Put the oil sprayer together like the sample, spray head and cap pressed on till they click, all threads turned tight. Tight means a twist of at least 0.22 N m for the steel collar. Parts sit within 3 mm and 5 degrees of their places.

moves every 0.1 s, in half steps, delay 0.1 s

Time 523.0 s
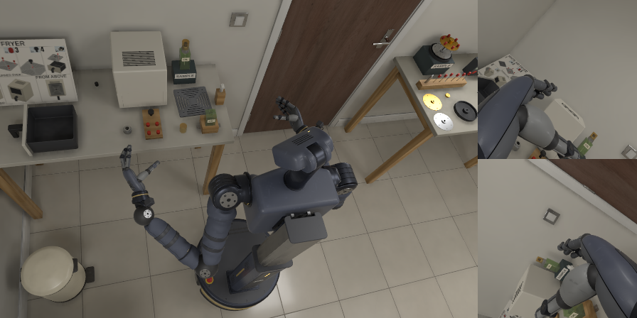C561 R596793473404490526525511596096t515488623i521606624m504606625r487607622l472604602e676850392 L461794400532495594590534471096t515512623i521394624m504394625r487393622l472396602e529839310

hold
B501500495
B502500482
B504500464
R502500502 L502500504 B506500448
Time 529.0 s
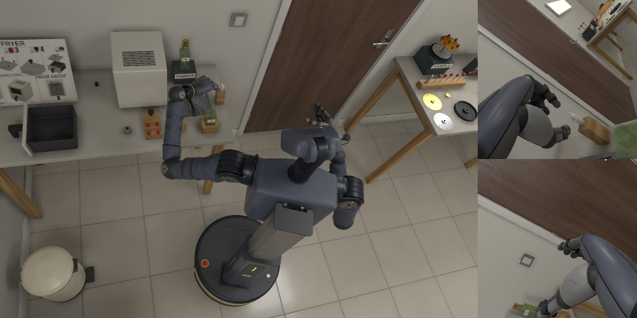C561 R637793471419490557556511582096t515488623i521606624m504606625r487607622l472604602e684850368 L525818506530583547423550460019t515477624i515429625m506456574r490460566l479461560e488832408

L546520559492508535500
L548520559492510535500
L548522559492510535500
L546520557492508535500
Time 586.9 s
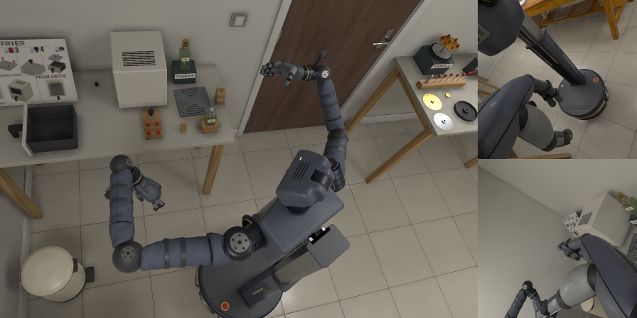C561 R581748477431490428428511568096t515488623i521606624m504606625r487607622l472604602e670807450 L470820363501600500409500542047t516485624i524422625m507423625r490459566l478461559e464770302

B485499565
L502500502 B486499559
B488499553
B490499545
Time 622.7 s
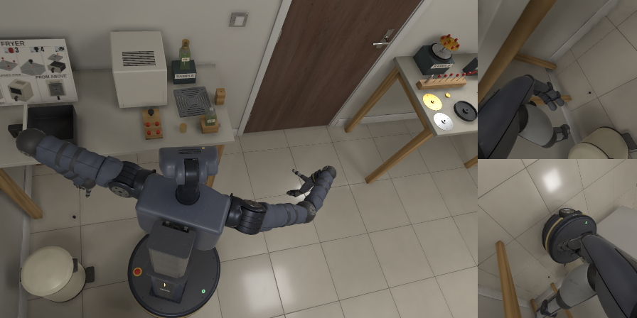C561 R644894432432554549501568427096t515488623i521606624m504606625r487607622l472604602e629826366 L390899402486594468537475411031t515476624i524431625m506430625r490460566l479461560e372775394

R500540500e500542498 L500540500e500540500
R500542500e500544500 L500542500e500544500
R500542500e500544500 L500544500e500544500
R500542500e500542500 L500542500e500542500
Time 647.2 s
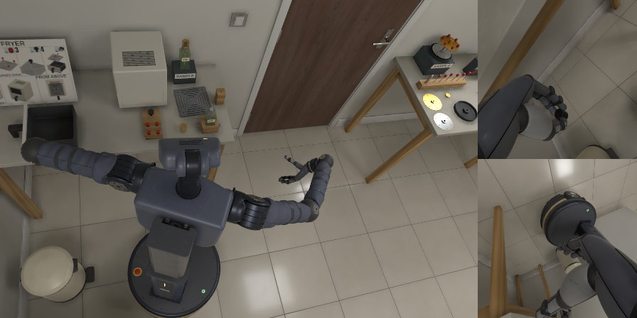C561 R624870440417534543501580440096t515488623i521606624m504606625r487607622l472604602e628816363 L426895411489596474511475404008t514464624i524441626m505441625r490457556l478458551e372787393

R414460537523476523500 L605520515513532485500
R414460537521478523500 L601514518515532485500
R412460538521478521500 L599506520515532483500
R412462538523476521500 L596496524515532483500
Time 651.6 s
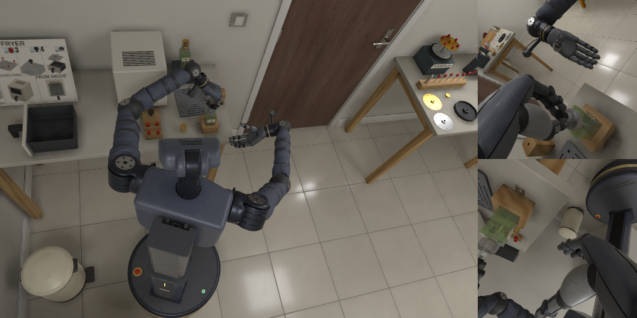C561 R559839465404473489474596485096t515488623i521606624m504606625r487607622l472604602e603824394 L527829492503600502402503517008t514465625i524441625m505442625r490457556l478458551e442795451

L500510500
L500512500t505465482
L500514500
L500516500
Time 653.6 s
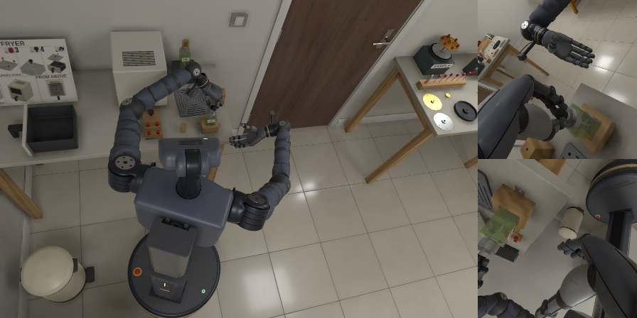C561 R559839465404473489474596485096t515488623i521606624m504606625r487607622l472604602e603823394 L527830493504600501403503525007t514463624i526441626m507441625r490457556l478458551e444795451

L502502500500554502500t502484494i497508497m499508497
L502502498500536500500t500494498i500504499m500503499
Lt499500500i501500500m501499500
Lt498501500i501499500m501497500
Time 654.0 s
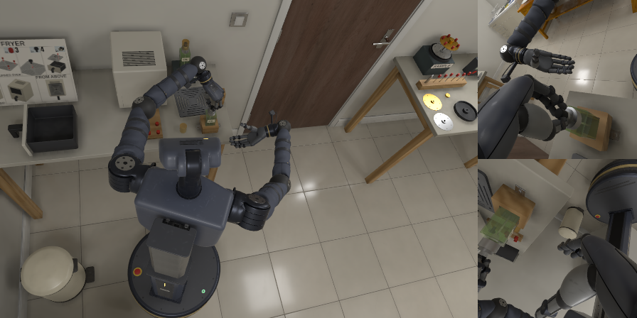C561 R559839465404473489474596485096t515488623i521606624m504606625r487607622l472604602e603823394 L527830493504600500418503557009t516465624i525440626m506441625r490457556l478458551e456791452

Lt498502499i500497500m500496500
L500502500t499503499i500496500m500495500
Lt500509499i499493499m500491500r500502503l501502502
Lt500508500i498495499m500494500r500501503l501503503
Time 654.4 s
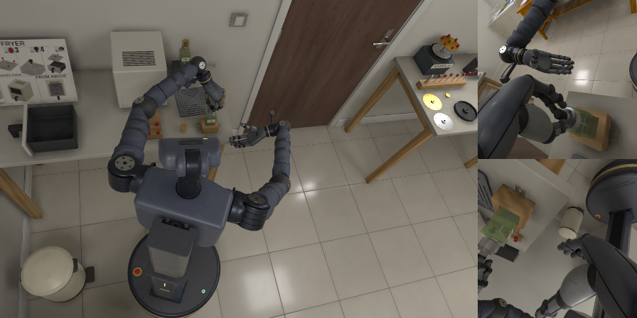C561 R559839465404473489474596485096t515488623i521606624m504606625r487607622l472604602e603823394 L527831493504600499418503557017t514468624i526436626m506436625r490457556l478458551e456791452

Lt501504501i498498500m500499500r500502506l501502505
Lr500500504
L500500500500496500500r500500502
L500500500500474500500r500500502l500500502
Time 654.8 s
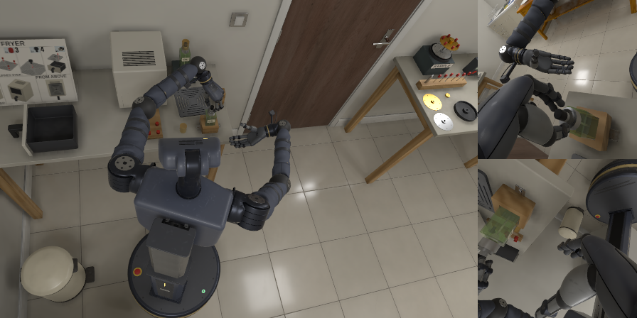C561 R559839465404473489474596485096t515488623i521606624m504606625r487607622l472604602e603823394 L527831493504600500417503556026t515474625i524433626m506433625r490459562l479461556e456791452

R500500500 L498500500500450500500r500500502
L498500498500426500500r500500502l500500502e417520493
L498500496500410500500r500500502
L500500496500406500500l501500502
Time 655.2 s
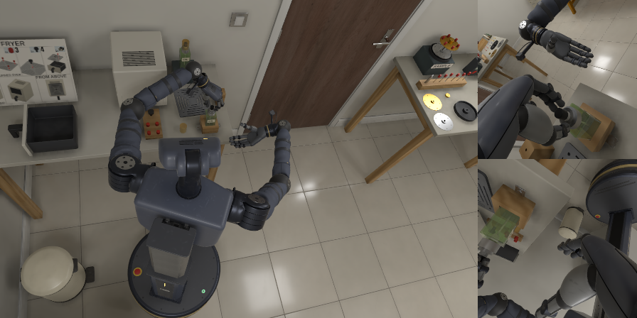C561 R559839465404473489474596485096t515488623i521606624m504606625r487607622l472604602e603823394 L527831493502600501402502517026t515474625i524433626m506433625r490459564l478461558e445794451

L502500496500408498500r500501501e447510487
L504498496500416498500r500501501e473518490
L504498498500428498500
L502498500500452498500
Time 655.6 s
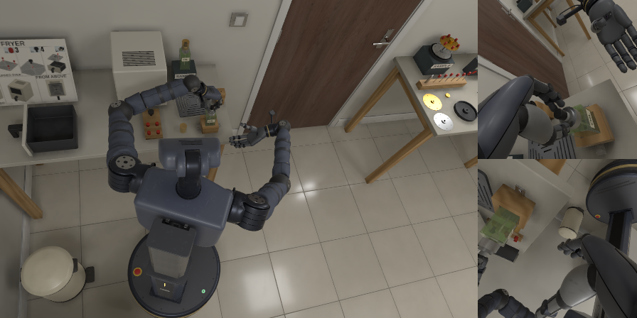C561 R559839465404473489474596485096t515488623i521606624m504606625r487607622l472604602e603824394 L527831492502600503408503461026t515474625i524433626m506433625r490460566l479461560e433797449

L500500500500478500500
hold
L500500500
Lt500498500i500502500
Lt500494500i500506500m500509500
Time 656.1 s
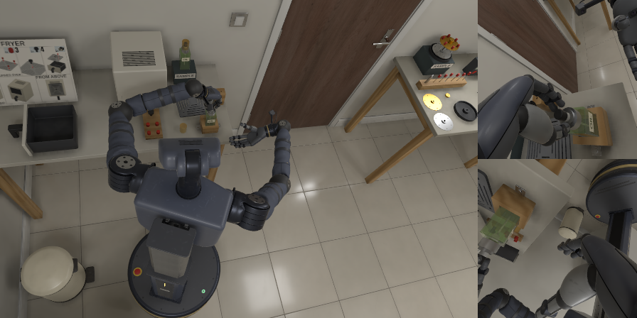C561 R559839465404473489474596485096t515488623i521606624m504606625r487607622l472604602e603824394 L527831492502600503419503441026t515474625i524433626m506433625r490460566l479461560e433798448

Lm500510500
Lt500495500i500506500m500505500
Lt500495500i500506500m500499500
Lt500497499i500502499m500502499
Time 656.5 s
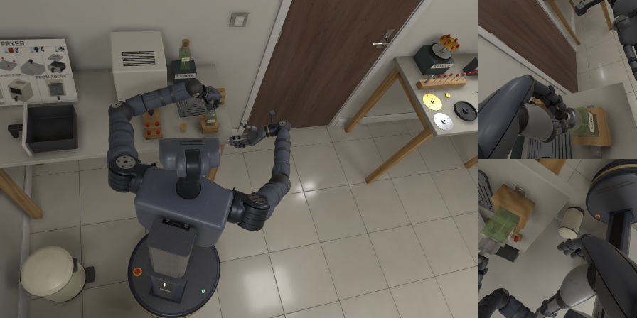C561 R559839465404473489474596485096t515488623i521606624m504606625r487607622l472604602e603824394 L527831492502600503419503442013t515468625i524440626m506440626r490460566l479461560e433798448

Lt500493497i499503498m500506498r500500498l500499498
Lt500492497m500505498r500500497l500500497
Lt501491497i499504498m499505498r500500497l501500497
L500500500500516500500t501490497i499505498r500500497l501500497
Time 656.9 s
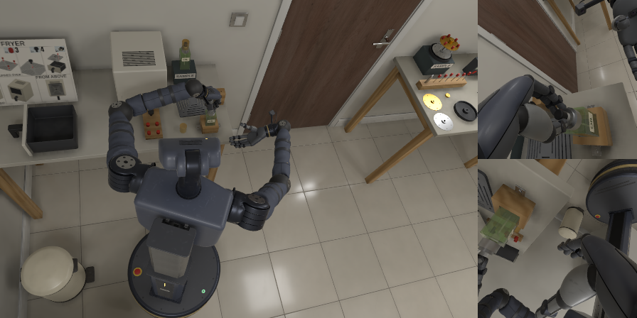C561 R559839465404473489474596485096t515488623i521606624m504606625r487607622l472604602e603824394 L527831492502600503419503442011t515467624i524440625m507441625r490460564l479461558e433798448

L498500500500540500500t501489497m500505498r500500497
L498500500500564500500r500500497l500500498e502486504
L498500502500580500500i499506499m500505498r500500497l500500498
L500500502500588500500t499488496i499507498m500506498l500499498
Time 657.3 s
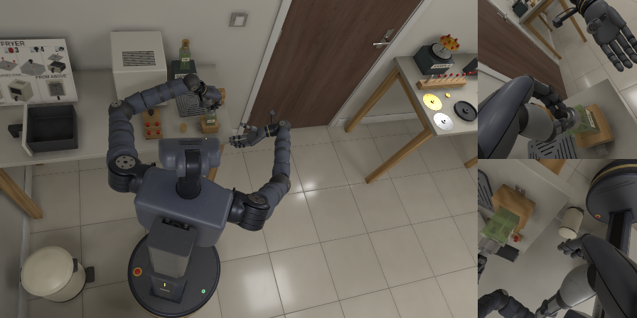C561 R559839465404473489474596485096t515488623i521606624m504606625r487607622l472604602e603824394 L527831492502600503406503465010t517466624i524440625m506441625r490460561l479461555e433797449

L500500502500594500500t499486495i499508497m499507497r500499497l500499498
L500500502500594500500t498485495i498509497l500499498
L500500502500582500500
L500500500500562500500m500507497r500499499l500499499
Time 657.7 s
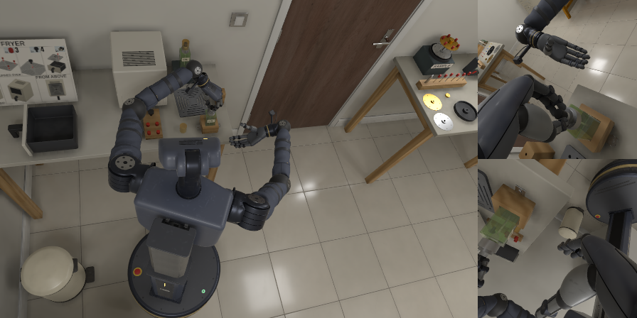C561 R559839465404473489474596485096t515488623i521606624m504606625r487607622l472604602e603823394 L527831493503600500408503538009t517466624i523440625m505442625r490459557l479460552e446794451

L500500500502532500500
L498498500502510500500
Lt498485495i499508497r499499499
L498500500
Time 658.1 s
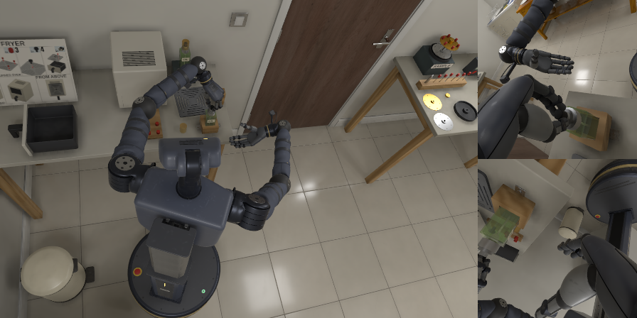C561 R559839465404473489474596485096t515488623i521606624m504606625r487607622l472604602e603823394 L527831493504600500418503557009t517466624i523440625m506442625r490458556l478459551e456791452

L500500500
Lt498490497i499505498m500504498
Lt500498500i500501500m500501500
Lt500501500i500499500m500499500
Lt500502500i500498500m500498500
Lt500503500i500497500m500497500
Lt500505500i500495500m500494500r500501501l500500501
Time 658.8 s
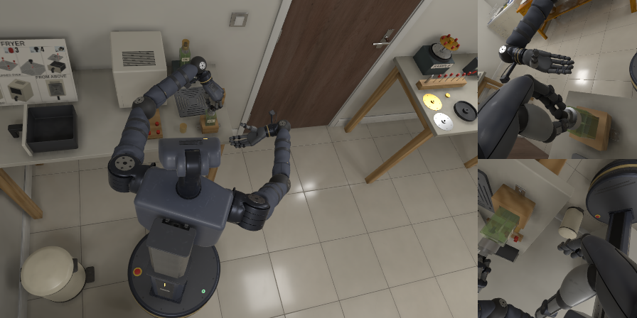C561 R559839465404473489474596485096t515488623i521606624m504606625r487607622l472604602e603823394 L527831493503600500418503557013t517467624i524439625m506441625r490458556l478459551e456791452

Lt499504500m500493500r500501504
Lm500496500l501502505
Lt499501500r500501507l500501503
Lm501500500l501502504
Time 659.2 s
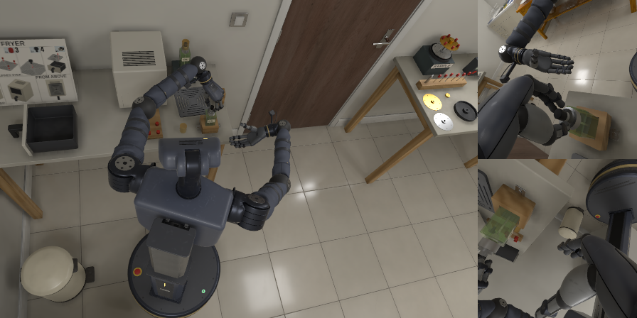C561 R559839465404473489474596485096t515488623i521606624m504606625r487607622l472604602e603823394 L527831493503600500418503557023t516472624i524434625m506433625r490459559l478459553e456791452

L500492500500498500500r500501505l501501503
L498468498504492498500r500500502l501501503
L490458497510484497500t500506500i500494500m500494500r500500501
L469484486514476497500t500514500i500487500m500487500l500500501
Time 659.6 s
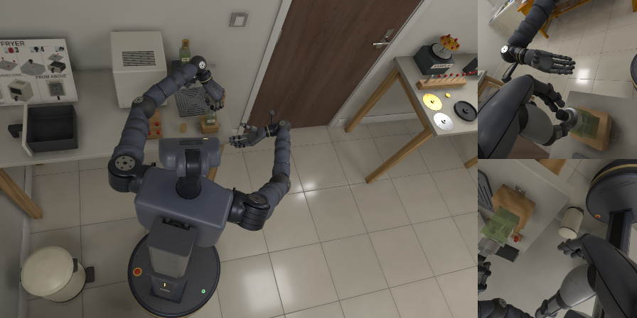C561 R559839465404473489474596485096t515488623i521606624m504606625r487607622l472604602e603823394 L527828493504600501416503555024t515473624i524434625m507433625r490460565l479461558e454791452

L448524475516472495500i500488500e385534481
L434556470518470495500e374542468
L428574466518472495500l500500501e379544455
L430582464516472495500
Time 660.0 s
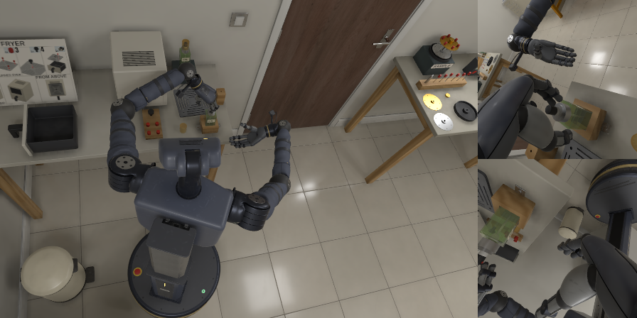C561 R559839465404473489474596485096t515488623i521606624m504606625r487607622l472604602e603823394 L518831489505599514407499537050t515486624i524421625m507421625r490460566l479461559e432796448

L432580464516472495500
L434576466516474495500
L440568472514478497500
L455552479510482497500
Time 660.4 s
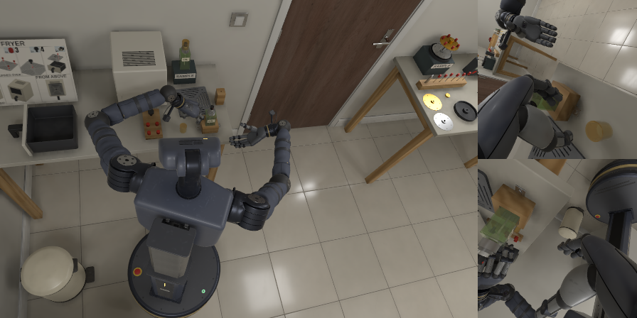C561 R559839465404473489474596485096t515488623i521606624m504606625r487607622l472604602e603823394 L502848482504596527401499517051t515486624i524420625m507420625r490460566l478461560e410804436

L473534486506488498500
L488516493
hold
hold
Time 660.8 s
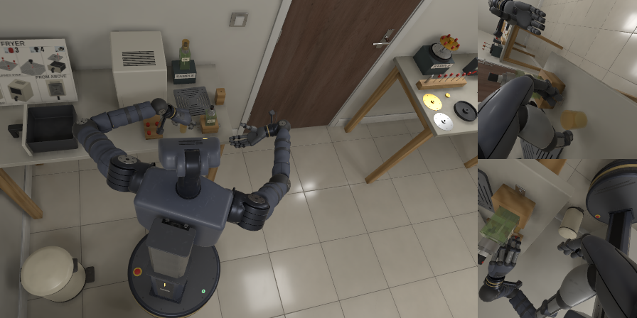C561 R559839465404473489474596485096t515488623i521606624m504606625r487607622l472604602e603823394 L495856479503595532400500507051t515486624i524420625m507420625r490460566l478461560e402806429

hold
L500512506502500500500t500498500
L501524510t500491499i500504499m500504499l501499499
L501532512t500497500i500503500m500503500l501500500
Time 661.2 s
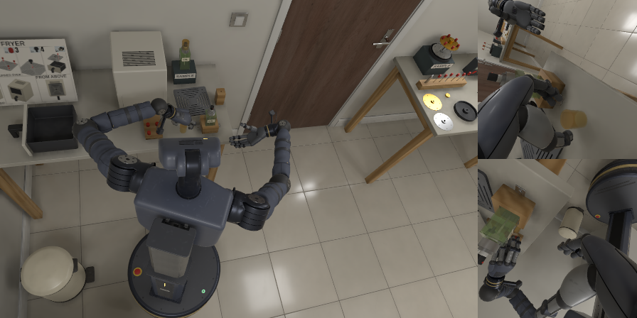C561 R559839465404473489474596485096t515488623i521606624m504606625r487607622l472604602e603823394 L495857480503594533400500507051t515486624i524420625m507420625r490460566l478461560e402807429

L499532512t500491499i500505500m500504499l500500499
L501528510t499502501i500500501m500500501l500500501
L501522508500498502500
L498512504
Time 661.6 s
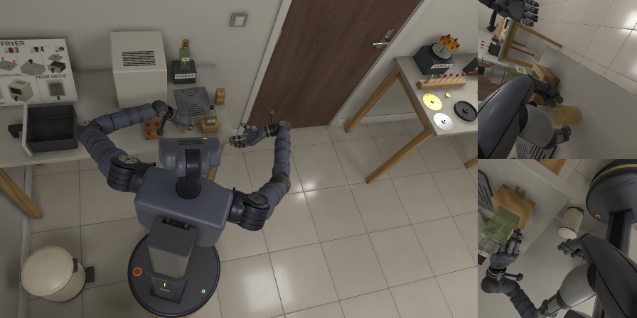C561 R559839465404473489474596485096t515488623i521606624m504606625r487607622l472604602e603823394 L495864482503594533400500507039t515479624i524425625m507424625r490460566l479461559e404809429

L500504500500500500500t500502500
hold
Lt500494500i500505500m500505500
Lt500488500i500512500m500512500
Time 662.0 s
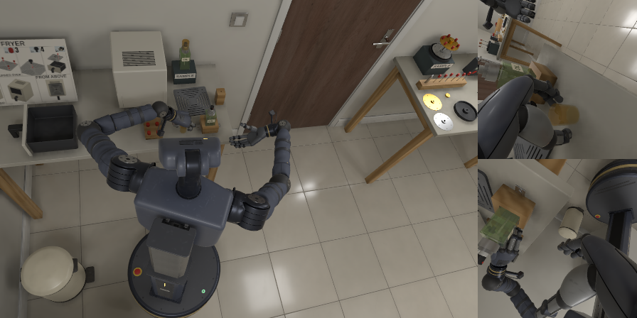C561 R559839465404473489474596485096t515488623i521606624m504606625r487607622l472604602e603823394 L495866483502594533400500507045t515483625i524423626m507423626r490460566l479461560e404810429

Lt501492499i500505499m500504499l500500499
Lt500497499i500504499m500503499
Lt501491498i499506499m499505499
Lt502481495i499512497m499511497r500499498l501500498
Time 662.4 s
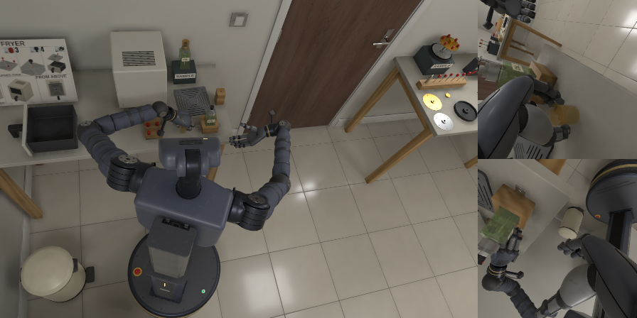C561 R559839465404473489474596485096t515488623i521606624m504606625r487607622l472604602e603823394 L495865483502594533400500507032t515476625i524429626m507430625r490460566l478461560e404810429

Lt503471491i498516496m499514495r500500497l501500497
Lt503470490i498516495r500500497
Lr500500497l501500497
Lr500500497
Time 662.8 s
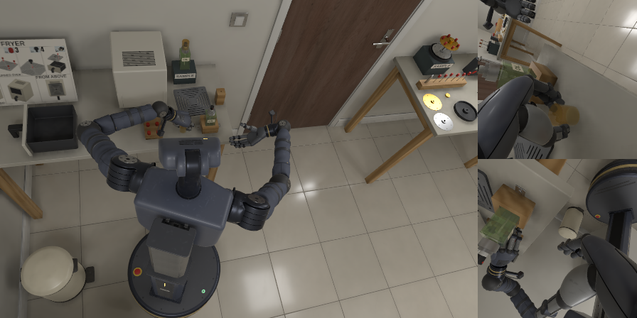C561 R559839465404473489474596485096t515488623i521606624m504606625r487607622l472604602e603823394 L495865483502594533400500507028t515475624i524431625m506433625r490460563l479461557e404810429

Lr500500497l500499498
Lr500499497l500500498
hold
L500496500r500499498l500499498
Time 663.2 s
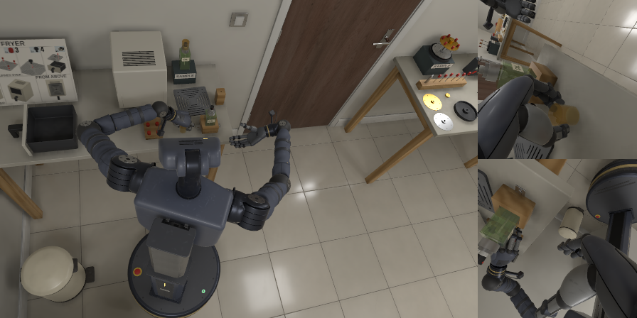C561 R559839465404473489474596485096t515488623i521606624m504606625r487607622l472604602e603823394 L495865483502594533400500507027t514475624i524431625m506433625r490459559l479460553e404810429

L500476500
L504452500498500500500
L516428499r500499499l500499499
L528414498496500500500
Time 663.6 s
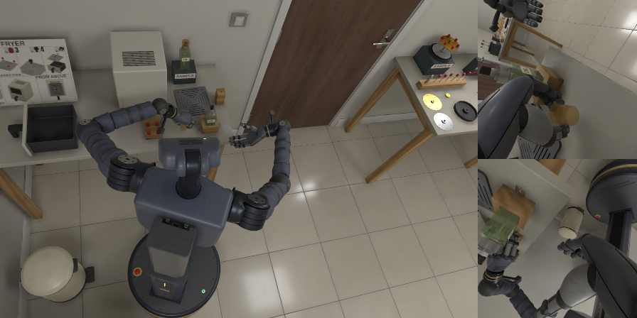C561 R559839465404473489474596485096t515488623i521606624m504606625r487607622l472604602e603823394 L496859483502595532400500507027t514475624i524431625m506433625r490459557l478459552e404808430

L540406497494500500500e522466535
L546408497i498516495r499499499
L550410499496500500500
L552412503494500498500
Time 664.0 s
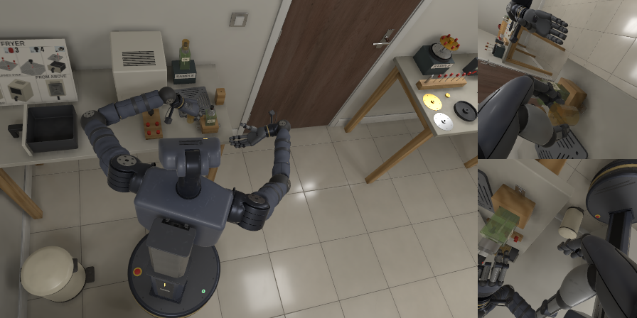C561 R559839465404473489474596485096t515488623i521606624m504606625r487607622l472604602e603824394 L505839482502596529400500507027t514475624i524431625m506433625r490458556l478458551e409802436

L559418514
L566428526498500500500
L569440540
L567456546
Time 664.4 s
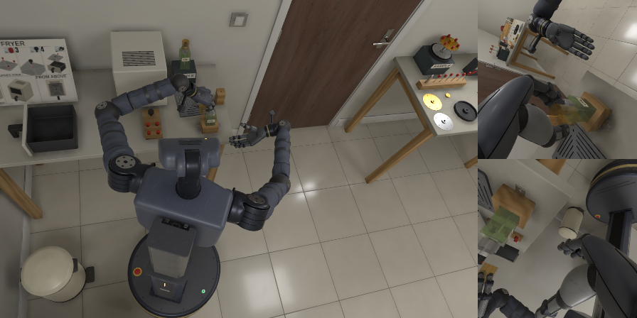C561 R559839465404473489474596485096t515488623i521606624m504606625r487607622l472604602e603823394 L518822486502596527400500507027t514475624i524431625m506433625r490457556l478458551e421796445

L552496535
L531534522
L511548509
L500540502
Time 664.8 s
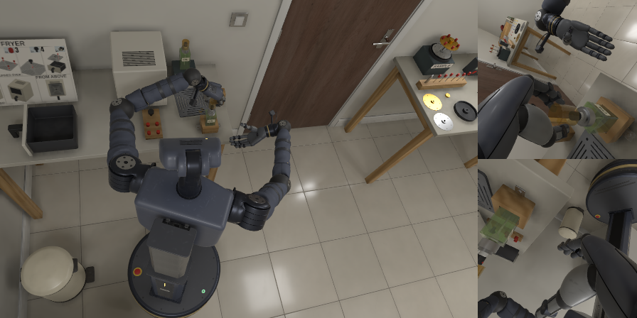C561 R559839465404473489474596485096t515488623i521606624m504606625r487607622l472604602e603824394 L528823493502596526400500507027t514475624i524431625m506433625r490457556l478458551e434794450

L498522500
hold
hold
hold
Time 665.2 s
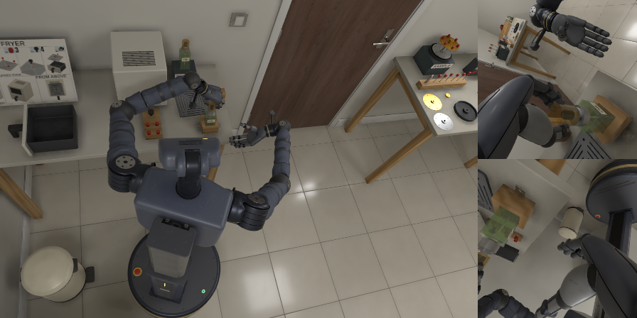C561 R559839465404473489474596485096t515488623i521606624m504606625r487607622l472604602e603823394 L527827493502596527400500507027t514475624i524431625m506433625r490457556l478458551e434797449

L500504498
L500508498500500498500
L500512498
L500512500
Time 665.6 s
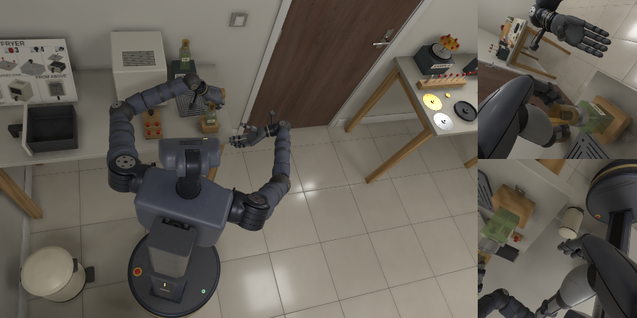C561 R559839465404473489474596485096t515488623i521606624m504606625r487607622l472604602e603823394 L528828493503596527400501507027t514475624i524431625m506433625r490457556l478458551e434798449

hold
hold
hold
L500506498t506458480i496524491m500518492
L500514498t508447468i495531487m499525488
